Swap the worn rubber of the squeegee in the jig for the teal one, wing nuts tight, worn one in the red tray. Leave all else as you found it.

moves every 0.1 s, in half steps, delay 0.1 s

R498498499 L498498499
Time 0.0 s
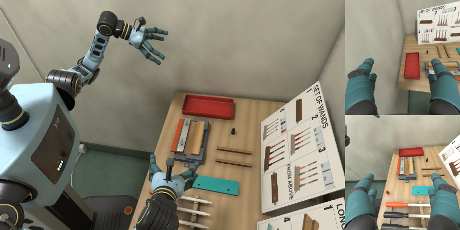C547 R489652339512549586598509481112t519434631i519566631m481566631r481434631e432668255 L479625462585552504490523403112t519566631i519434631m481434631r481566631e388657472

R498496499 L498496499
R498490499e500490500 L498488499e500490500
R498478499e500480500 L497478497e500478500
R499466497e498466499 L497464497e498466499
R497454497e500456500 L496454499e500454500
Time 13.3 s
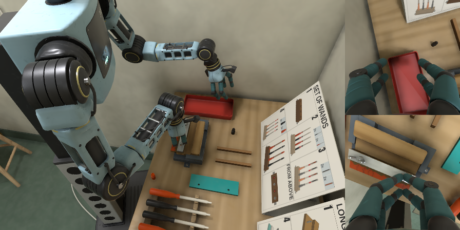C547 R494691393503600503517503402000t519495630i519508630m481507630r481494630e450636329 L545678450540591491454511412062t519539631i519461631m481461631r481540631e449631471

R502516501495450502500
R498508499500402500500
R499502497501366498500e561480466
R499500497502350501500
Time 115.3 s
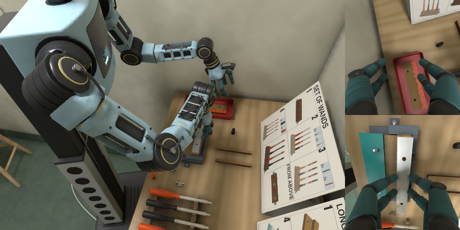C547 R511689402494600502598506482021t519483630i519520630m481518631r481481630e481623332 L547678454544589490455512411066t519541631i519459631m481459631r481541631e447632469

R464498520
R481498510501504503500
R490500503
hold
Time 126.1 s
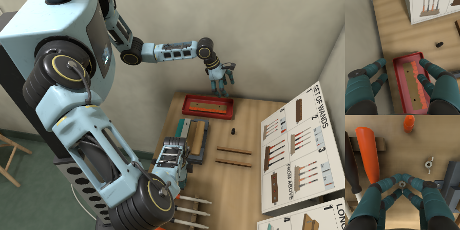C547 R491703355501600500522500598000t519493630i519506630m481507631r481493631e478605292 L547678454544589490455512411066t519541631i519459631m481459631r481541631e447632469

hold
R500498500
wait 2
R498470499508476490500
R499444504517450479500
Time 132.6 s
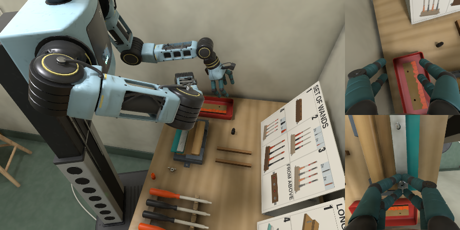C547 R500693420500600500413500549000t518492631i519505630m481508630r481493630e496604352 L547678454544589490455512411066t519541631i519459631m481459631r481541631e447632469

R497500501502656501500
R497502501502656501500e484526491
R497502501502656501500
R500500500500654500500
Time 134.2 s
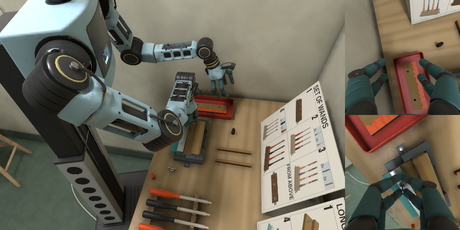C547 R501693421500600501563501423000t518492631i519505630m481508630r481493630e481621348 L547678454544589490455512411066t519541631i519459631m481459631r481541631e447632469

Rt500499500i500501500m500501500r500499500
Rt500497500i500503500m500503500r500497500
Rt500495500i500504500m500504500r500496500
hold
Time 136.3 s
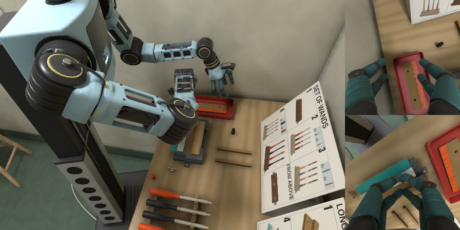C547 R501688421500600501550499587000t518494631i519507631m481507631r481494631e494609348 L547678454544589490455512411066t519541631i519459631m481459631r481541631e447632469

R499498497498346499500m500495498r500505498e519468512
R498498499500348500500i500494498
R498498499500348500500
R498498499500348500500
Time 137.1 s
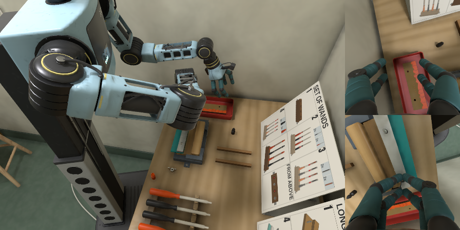C547 R501688420500600501405499530000t518494631i519506631m481507631r481494631e499600351 L547678454544589490455512411066t519541631i519459631m481459631r481541631e447632469

R498514499501414498500m500496498r500505498
R496530499501476498500i500496498
R497528497500512500500r500504498
hold
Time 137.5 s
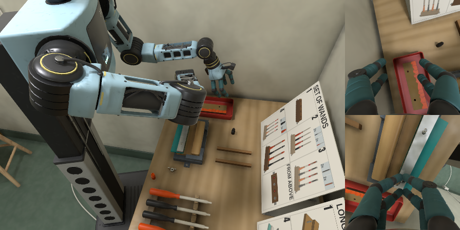C547 R501692421500600500401500486000t518494631i519506631m481507631r481494631e498601353 L547678454544589490455512411066t519541631i519459631m481459631r481541631e447632469

hold
R498500499
hold
hold
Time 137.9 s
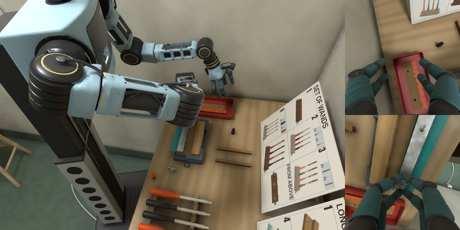C547 R501693421499600500400499490000t518494631i519506631m481507631r481494631e497601353 L547678454544589490455512411066t519541631i519459631m481459631r481541631e447632469

R498500499501550498500e500502500
R498500499501600498500
R499500497500638500500
R498498499500650500500t500502499
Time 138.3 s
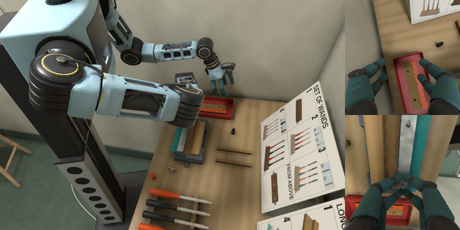C547 R501693421500600501406500534000t518494631i519506631m481507631r481494631e497603352 L547678454544589490455512411066t519541631i519459631m481459631r481541631e447632469

R499500497500654500500m500497498r500504498e488522493
R499500497500656500500i500497498
R500500500500656500500t500502499
R501498503500654500500r500503498
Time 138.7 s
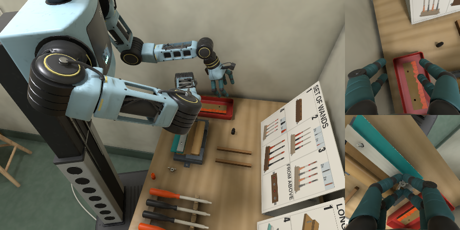C547 R501693421500600500467500595000t518494631i519506630m481507631r481494631e494607351 L547678454544589490455512411066t519541631i519459631m481459631r481541631e447632469

R504498501502654501500e484524496
R506500500502654501500
R508500497502654501500
R509500493500652500500i500497499
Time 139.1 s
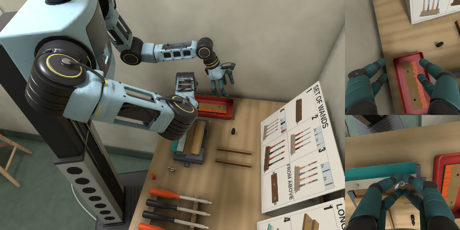C547 R502693421500600500553500585000t518493631i519506630m481507630r481494630e491611350 L547678454544589490455512411066t519541631i519459631m481459631r481541631e447632469

R506500490500634500500t500501499e485522490
R504498489500602500500e491514490
R499488491501522498500
R495476496501438498500i500498499
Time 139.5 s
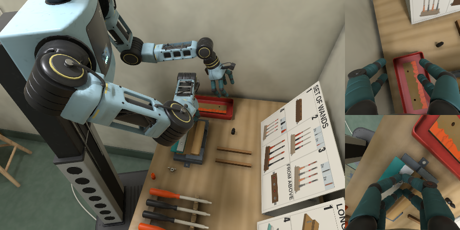C547 R503693420500600500592500539000t518493630i519506630m481507630r481494630e490614348 L547678454544589490455512411066t519541631i519459631m481459631r481541631e447632469

R494472500501378498500
R491478501500354500500
R491486501498348499500e526464510
R491492501498348499500e523464513
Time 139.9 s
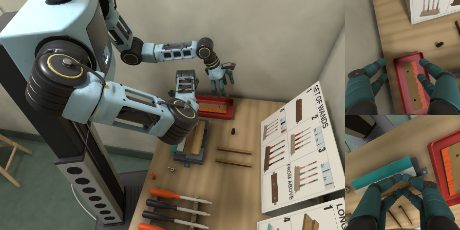C547 R502689420500600501541499591000t518493630i519506630m481507630r481494630e493609348 L547678454544589490455512411066t519541631i519459631m481459631r481541631e447632469

R493496501500346500500e520466514
R493498501499346502500
R494498500500346500500i500497499
R496498499500348500500
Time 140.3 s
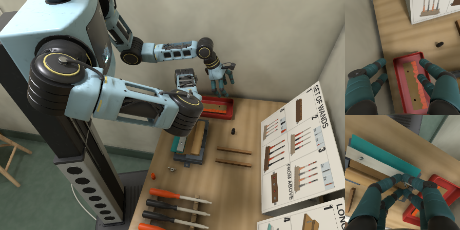C547 R501689421500600501464500593000t518493630i519506630m481507630r481494630e496605349 L547678454544589490455512411066t519541631i519459631m481459631r481541631e447632469

R497498497498348499500t500502500
R499500497498346499500e513474516
R498500499498346499500
R500502500500358500500t500502499
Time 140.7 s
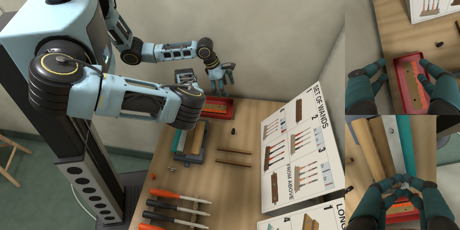C547 R501689420500600500402500520000t518493631i519506630m481507630r481494630e499600352 L547678454544589490455512411066t519541631i519459631m481459631r481541631e447632469

R498514499500414500500
R499530497500484500500t500502499
R497528497500560500500
R499516497500612500500e486522497
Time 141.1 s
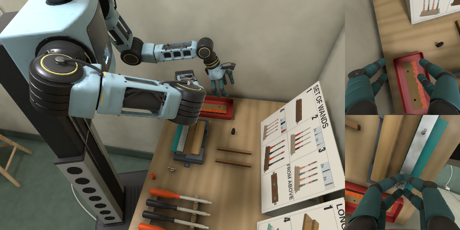C547 R501692421500600500400500495000t518493630i519506630m481507630r481494630e498601353 L547678454544589490455512411066t519541631i519459631m481459631r481541631e447633469

R498504499501642498500e490518494
R499502497501652498500
R499502497500654500500
R499502497502656501500
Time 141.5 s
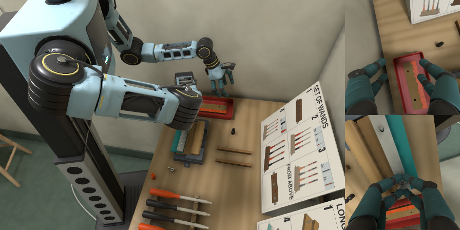C547 R501693421500600500429500571000t518493630i519506630m481507630r481494630e496605352 L547678454544589490455512411066t519541631i519459631m481459631r481541631e447632469

R501502498502656501500e487524490
R502500501500656500500
R504500500500654500500
R504500500500654500500
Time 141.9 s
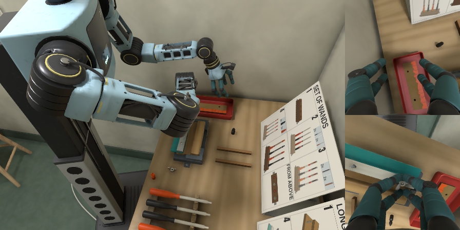C547 R501693421500600500512500599000t518493630i519506630m481507630r481494630e493609351 L547678454544589490455512411066t519541631i519459631m481459631r481541631e447632469

R508500497501654498500
R509500493501652498500e483522489
R508500490501634498500e485518488
R504498489500602500500e492512488
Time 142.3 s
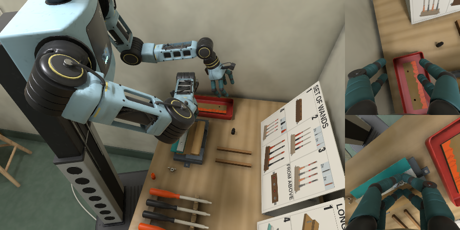C547 R502693421500600500583500555000t518493630i519506630m481507630r481494630e490613349 L547678454544589490455512411066t519541631i519459631m481459631r481541631e447632469

R501488492500522500500
R495476496500440500500
R494472500501378498500t500505498i500492497m500492497r500508497
R491476501500354500500t500508496i500488494m500488494r500512494
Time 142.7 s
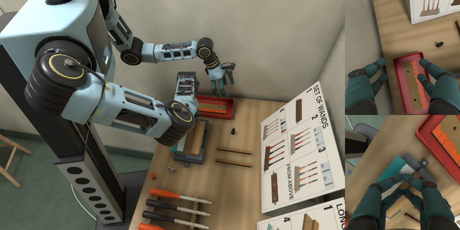C547 R502690420500600500576500565000t518493630i519506630m481507630r481494630e491612348 L547678454544589490455512411066t519541631i519459631m481459631r481541631e447632469

R491486501500348500500t500509496i500488494m500487494e526464506
R491492501500346500500i500488494r500512494e523466511
R493496501500346500500e521468513
R493498501500346500500
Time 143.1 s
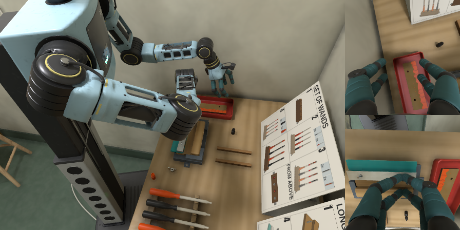C547 R501689420501600500508500600000t518494630i519505630m481506630r481495630e495608348 L547678454544589490455512411066t519541631i519459631m481459631r481541631e447632469

R494498500500346500500t500505499i500492497m500492497r500508497
R496498499500346500500t500502500i500496499m500496499r500504499
R496500499498348499500i500497499m500497499r500503499e511472515
R499500497498348499500i500496498
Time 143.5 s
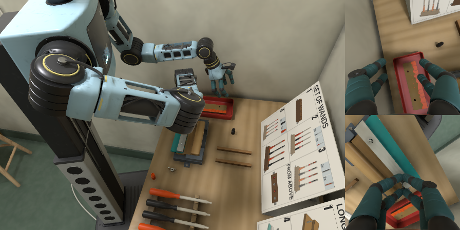C547 R501689421500600501420500560000t518494631i519506631m481507631r481494631e498602350 L547678454544589490455512411066t519541631i519459631m481459631r481541631e447633469

R499500497498346499500i500496498
R498502499500358500500
R498514499500414500500
R499530497500476500500t500502499
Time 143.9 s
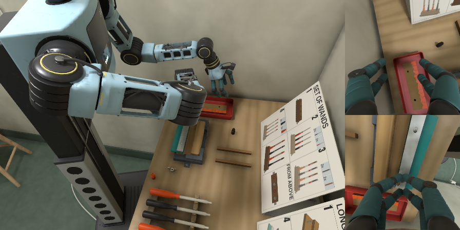C547 R501689421500600500401500486000t518494631i519506631m481507631r481494631e499599352 L547678454544589490455512411066t519541631i519459631m481459631r481541631e447632469

R499528497500510500500
hold
hold
R496500499
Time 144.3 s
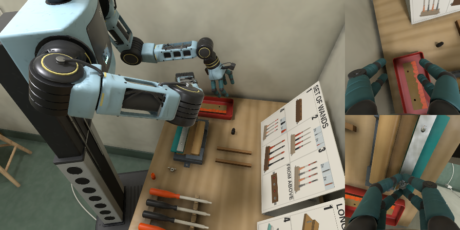C547 R501693421500600500401500490000t518493631i519506631m481507631r481494631e497601353 L547678454544589490455512411066t519541631i519459631m481459631r481541631e447632469

hold
hold
Ri500497498
R499498497500510500500
R498498499500552500500t500502499m500497498e499502502
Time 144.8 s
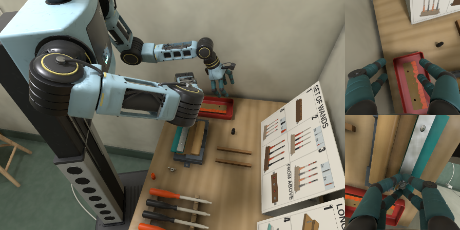C547 R501693421500600500400500490000t518493631i519506631m481507631r481494631e497602353 L547678454544589490455512411066t519541631i519459631m481459631r481541631e447632469

R498500499500598500500r500503498
R499500497500634500500
R499500497500648500500
R499500497500654500500e488522491
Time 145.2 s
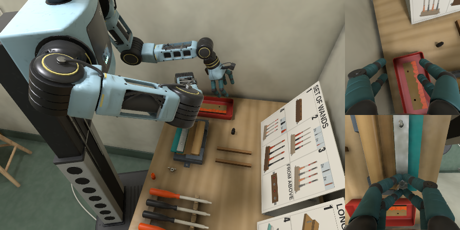C547 R501693421500600500410500544000t518494631i519507630m481507630r481494630e496604352 L547678454544589490455512411066t519541631i519459631m481459631r481541631e447632469

R499500497500654500500
R500500500500656500500
R502500501500654500500
R504500501501654498500
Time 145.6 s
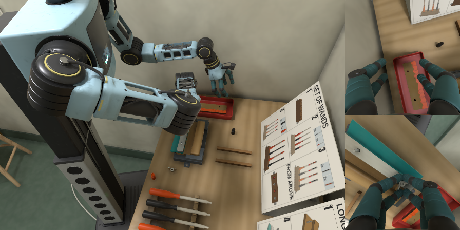C547 R501693421500600500478500598000t518494631i519507630m481507630r481494630e494608351 L547678454544589490455512411066t519541631i519459631m481459631r481541631e447632469

R506498500501654498500e483522493
R508498497501656498500
R509500493502652501500
R508500490502636501500
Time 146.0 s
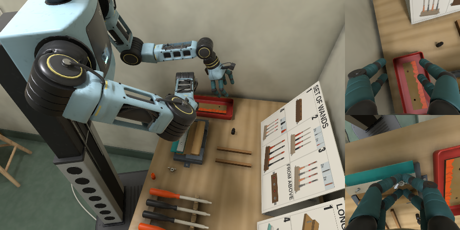C547 R502693421500600500563500578000t518493631i519506630m481507630r481494630e490612350 L547678454544589490455512411066t519541631i519459631m481459631r481541631e447632469

R504498489500602500500e490514487
R499488491501522498500t500501499e506496491
R495476496501438498500e519478495
R494472500501378498500e527468498
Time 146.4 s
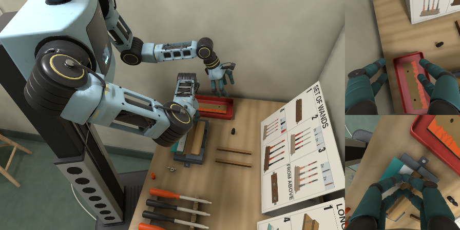C547 R503692420500600500591500543000t518493631i519506630m481507630r481494630e490613348 L547678454544589490455512411066t519541631i519459631m481459631r481541631e447632469

R491478501500354500500e526466504
R491486501498348499500t500502499e525468508
R491492501497346501500e520470510
R491496501498346499500e518472514
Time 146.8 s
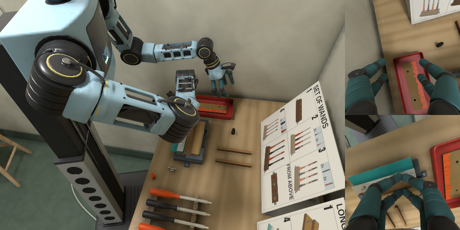C547 R502689420501600501530499595000t518493630i519506630m481507630r481494630e495608348 L547678454544589490455512411066t519541631i519459631m481459631r481541631e447632469

R493498501499346502500e515472512
R494500500500346500500
R496500499500348500500
R497500497498348499500
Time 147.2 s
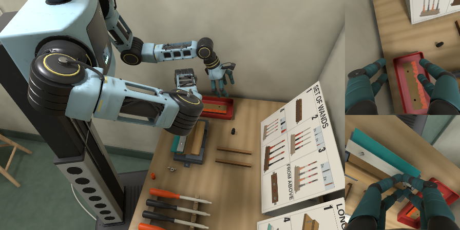C547 R501689421500600501445500583000t518493630i519506630m481507630r481494630e497603350 L547678454544589490455512411066t519541631i519459631m481459631r481541631e447632469

R498498499498348499500e511472515
R499498497498346499500
R500500500500356500500
R499516497500414500500
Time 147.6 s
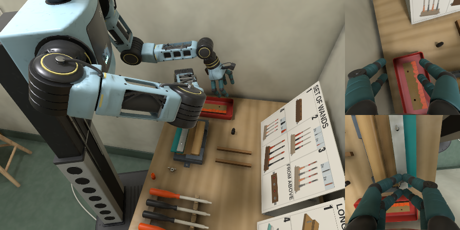C547 R501689421500600500400500510000t518493630i519506630m481507630r481494630e499599352 L547678454544589490455512411066t519541631i519459631m481459631r481541631e447632469

R498530499500484500500
R496528499500562500500
R498516499500612500500e487522499
R499506497500642500500e490520492
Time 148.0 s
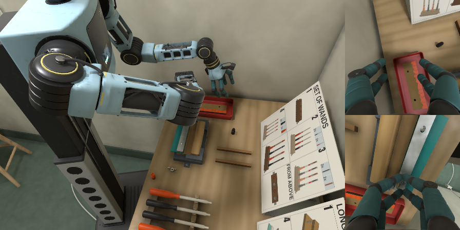C547 R501693421500600500400500504000t518493630i519506630m481507630r481494630e497602353 L547678454544589490455512411066t519541631i519459631m481459631r481541631e447632469

R499502497500650500500
R499502497500654500500
R499500497501656498500
R500500500501656498500e486524492
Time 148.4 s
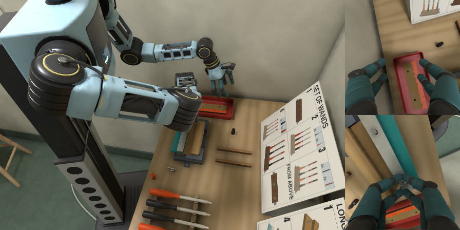C547 R501693421500600500438500578000t518493630i519506630m481507630r481494630e495606351 L547678454544589490455512411066t519541631i519459631m481459631r481541631e447632469

R502500501501656498500
R504500501502654501500
R506500500502654501500
R508500497502654501500e481524493
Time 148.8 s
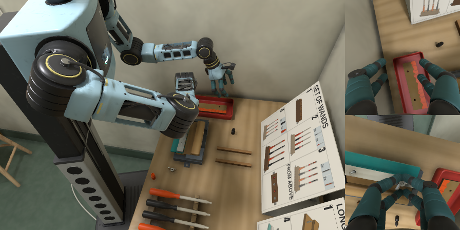C547 R501693421500600500523500597000t518493630i519506630m481507630r481494630e492611350 L547678454544589490455512411066t519541631i519459631m481459631r481541631e447632469

R509500493501652498500
R508500490501634498500
R504498491501602498500
R499488493500522500500i500498499
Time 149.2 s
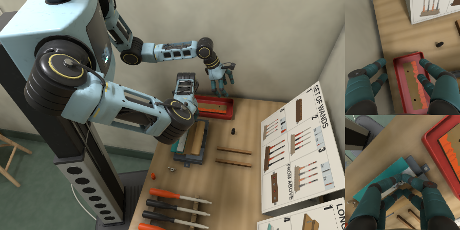C547 R503693420500600500588500548000t518493630i519505630m481507630r481494630e489614349 L547678454544589490455512411066t519541631i519459631m481459631r481541631e447632469

R495476496500438500500e521480496
R494474498500378500500e530466499
R494476500500354500500e532462502
R491486501500348500500e525466508
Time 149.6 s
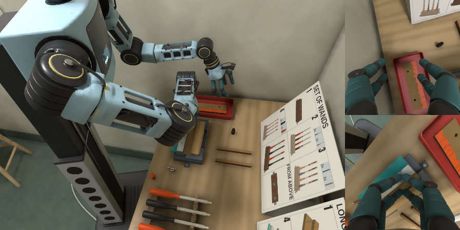C547 R502690420500600500569500573000t518493630i519506630m481507630r481494630e493610348 L547678454544589490455512411066t519541631i519459631m481459631r481541631e447632469

R491492501500346500500e522468511
R490496503500346500500t500499501i500501501m500501501r500499501e518470514
R491498501498346499500
R494498500498346499500t500500501m500500501
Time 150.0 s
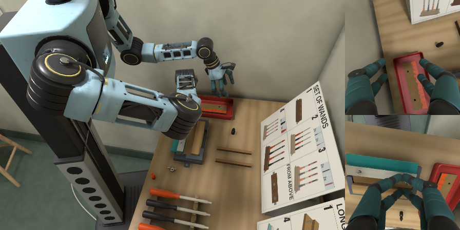C547 R501689420501600501486499599000t518492631i519507630m481508631r481493630e496605349 L547678454544589490455512411066t519541631i519459631m481459631r481541631e447632469

R496500499498346499500t500499499i500500499m500500499r500500499
R498498499500348500500t500503498i500494497m500494497r500506497
R498498499500348500500t500507496i500489494m500489494r500511494e512474513
R499498497500346500500i500489495m500489495r500511495
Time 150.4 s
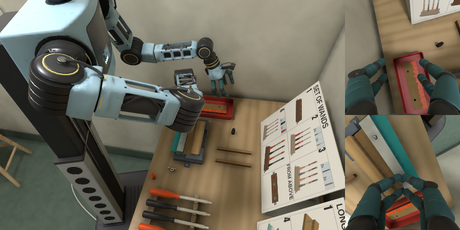C547 R501689421501600500420500561000t518492630i519507630m481508630r481493630e497602351 L547678454544589490455512411066t519541631i519459631m481459631r481541631e447632469

R499502497498358499500t500504498i500494497m500494497r500506497
R499516497498414499500t500501500i500499500m500499500r500501500
R498530499500476500500t501500500
R496528499500510500500t501500500
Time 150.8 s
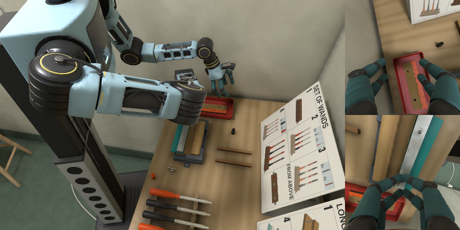C547 R501690421500600500401500484000t518493630i519506630m481507630r481494630e498600353 L547678454544589490455512411066t519541631i519459631m481459631r481541631e447632469

R499516497500514500500t500501500m500498499r500502499
R499506497
hold
hold
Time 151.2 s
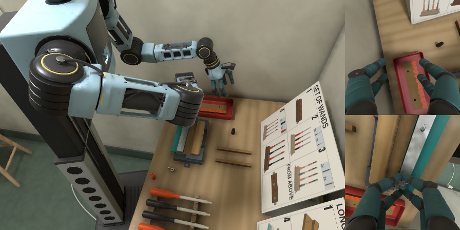C547 R501693421500600500400500490000t519492630i519506630m481507630r481494630e497602354 L547678454544589490455512411066t519541631i519459631m481459631r481541631e447632469

Rm500497499
R499498497500528500500t500502499r500503499
R499498497500574500500e498506495
R499498497500618500500i500497499
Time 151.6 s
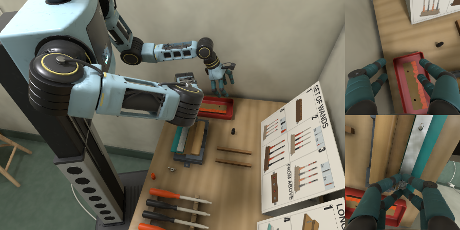C547 R501693421500600500400500498000t518492630i519506630m481507630r481494630e497602353 L547678454544589490455512411066t519541631i519459631m481459631r481541631e447632469

R499498497500644500500
R497500497502652501500
R499500497503654499500e489522489
R498500499501654498500
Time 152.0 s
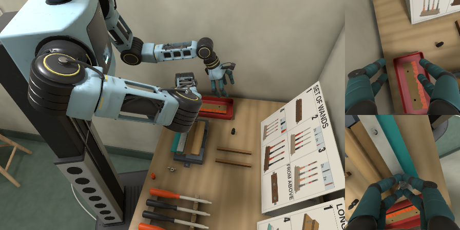C547 R501693421500600500438500578000t518493630i519506630m481508630r481494630e495606351 L547678454544589490455512411066t519541631i519459631m481459631r481541631e447632469

R499500502500656500500
R501500503500656500500
R506500502502656501500e483524495
R507500499500654500500
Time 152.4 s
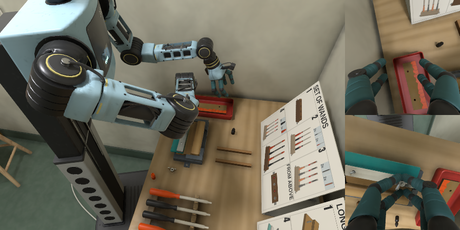C547 R501693421500600500512500599000t518492630i519505630m481508630r481494630e493609351 L547678454544589490455512411066t519541631i519459631m481459631r481541631e447632469

R509500495500654500500
R507500492500644500500
R506500490501624498500
R504492491501564498500e499506487
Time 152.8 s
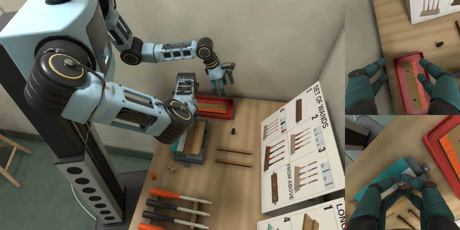C547 R502693420500600500588500548000t518492630i519505630m481508630r481494630e489614349 L547678454544589490455512411066t519541631i519459631m481459631r481541631e447632469

R499480493501478498500i500499499e514486491
R494474498501404498500e526470495
R492474499500362500500i500498499e528466500
R492482499500350500500e526466504
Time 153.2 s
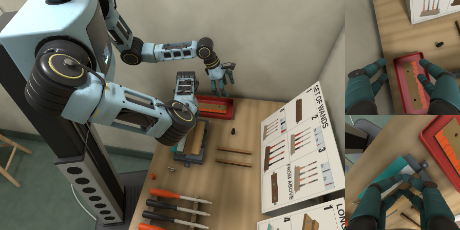C547 R502690420501600500568499573000t518492630i519506630m481508630r481494630e492611348 L547678454544589490455512411066t519541631i519459631m481459631r481541631e447632469

R491490501500346500500e524468510
R493494501500346500500
R493498501498346499500
R493498501498346499500i500497499
